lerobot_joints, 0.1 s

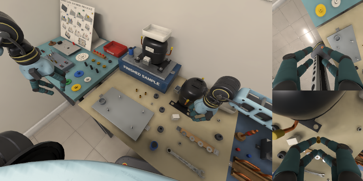R joints 59 60 -72 119 -108 90 -35, 404 -218 869, 0 0 -100, 3 -100 0, 6, tips 19 -9 131, 19 13 131, -19 6 130, -19 -6 130. L joints 132 101 -111 130 -83 110 -20, 315 385 1037, 0 0 -100, 62 -79 0, 24, tips 19 20 131, 19 -20 131, -19 -20 131, -19 20 131. Torso joints 687. Base. Camera 124 17 1378, 58 13 -80, 22 -97 0
{"right_j1.pos": 59.3, "right_j2.pos": 59.6, "right_j3.pos": -71.9, "right_j4.pos": 119.1, "right_j5.pos": -107.6, "right_j6.pos": 89.6, "right_j7.pos": -34.8, "right_grip.pos": 5, "right_thumb_x.pos": 18.6, "right_thumb_y.pos": -8.7, "right_thumb_z.pos": 130.7, "right_index_x.pos": 18.6, "right_index_y.pos": 13.2, "right_index_z.pos": 130.8, "right_middle_x.pos": -18.6, "right_middle_y.pos": 5.9, "right_middle_z.pos": 130.1, "right_ring_x.pos": -18.6, "right_ring_y.pos": -5.9, "right_ring_z.pos": 130.1, "left_j1.pos": 131.9, "left_j2.pos": 101.2, "left_j3.pos": -111.1, "left_j4.pos": 130.0, "left_j5.pos": -82.6, "left_j6.pos": 110.2, "left_j7.pos": -20.3, "left_grip.pos": 21, "left_thumb_x.pos": 18.6, "left_thumb_y.pos": 20.1, "left_thumb_z.pos": 130.9, "left_index_x.pos": 18.6, "left_index_y.pos": -19.6, "left_index_z.pos": 130.7, "left_middle_x.pos": -18.6, "left_middle_y.pos": -19.6, "left_middle_z.pos": 130.7, "left_ring_x.pos": -18.6, "left_ring_y.pos": 19.7, "left_ring_z.pos": 131.2, "t1.pos": 687.3, "forward.pos": 0.0, "left.pos": 0.0, "turn_left.pos": 0.0}

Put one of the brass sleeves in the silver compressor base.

{"right_j1.pos": 61.0, "right_j2.pos": 48.0, "right_j3.pos": -73.9, "right_j4.pos": 119.0, "right_j5.pos": -109.7, "right_j6.pos": 93.8, "right_j7.pos": -29.7, "right_grip.pos": 0, "right_thumb_x.pos": 18.6, "right_thumb_y.pos": -2.7, "right_thumb_z.pos": 128.5, "right_index_x.pos": 18.6, "right_index_y.pos": 3.2, "right_index_z.pos": 127.0, "right_middle_x.pos": -18.6, "right_middle_y.pos": -1.9, "right_middle_z.pos": 126.3, "right_ring_x.pos": -18.6, "right_ring_y.pos": 2.0, "right_ring_z.pos": 126.3, "left_j1.pos": 131.9, "left_j2.pos": 101.3, "left_j3.pos": -111.1, "left_j4.pos": 130.0, "left_j5.pos": -82.6, "left_j6.pos": 110.2, "left_j7.pos": -20.3, "left_grip.pos": 21, "left_thumb_x.pos": 18.6, "left_thumb_y.pos": 19.7, "left_thumb_z.pos": 131.3, "left_index_x.pos": 18.6, "left_index_y.pos": -19.9, "left_index_z.pos": 130.8, "left_middle_x.pos": -18.6, "left_middle_y.pos": -19.9, "left_middle_z.pos": 130.8, "left_ring_x.pos": -18.6, "left_ring_y.pos": 19.6, "left_ring_z.pos": 130.8, "t1.pos": 687.3, "forward.pos": 0.0, "left.pos": 0.0, "turn_left.pos": 0.0}
